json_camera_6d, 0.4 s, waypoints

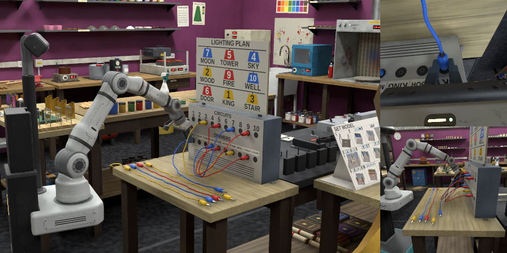R -3 69 2538, 39 78 49, -62 -18 77, 17. Base. Camera 1587, 0 -98 -22
{"arm": {"position": [-0.003, 0.069, 2.538], "rotation": [-0.687, 0.598, -0.413, -0.616, -0.176, 0.768], "gripper": 0.017}, "base": [0.000, 0.000, 0.000]}

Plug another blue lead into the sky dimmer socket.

{"arm": {"position": [0.014, 0.066, 2.552], "rotation": [-0.679, 0.613, -0.404, -0.617, -0.178, 0.767], "gripper": 0.000}, "base": [0.000, 0.000, 0.000]}
